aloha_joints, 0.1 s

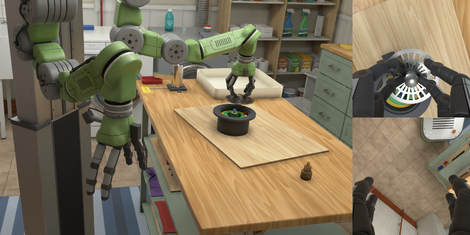R joints 25 -41 96 63 106 163 -9, 392 -362 219, 0 0 -100, 0 100 0, 126, tips 18 -74 147, 18 74 147, -18 74 147, -18 -74 147. L joints 46 -8 72 40 125 123 -61, 375 552 146, -11 22 -97, 87 49 1, 42, tips 18 29 147, 18 -29 147, -18 -19 148, -18 20 149. Torso joints 828. Base. Camera 838 -1022 696, -40 83 -39, 89 45 5
[0.796, -0.144, 1.257, 0.692, 2.183, 2.143, -1.072, 0.34, 0.018, 0.029, 0.147, 0.018, -0.029, 0.147, -0.018, -0.019, 0.148, -0.018, 0.020, 0.149, 0.443, -0.709, 1.680, 1.097, 1.847, 2.846, -0.160, 1.00, 0.018, -0.074, 0.147, 0.018, 0.074, 0.147, -0.018, 0.074, 0.147, -0.018, -0.074, 0.147, 0.828, 0.000, 0.000, 0.000]

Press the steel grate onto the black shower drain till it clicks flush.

[0.718, -0.244, 1.319, 0.741, 2.103, 2.257, -0.952, 0.33, 0.018, 0.029, 0.147, 0.018, -0.029, 0.147, -0.018, -0.008, 0.145, -0.018, 0.009, 0.146, 0.443, -0.710, 1.680, 1.099, 1.848, 2.847, -0.160, 1.00, 0.018, -0.074, 0.147, 0.018, 0.074, 0.147, -0.018, 0.074, 0.147, -0.018, -0.074, 0.147, 0.828, 0.000, 0.000, 0.000]
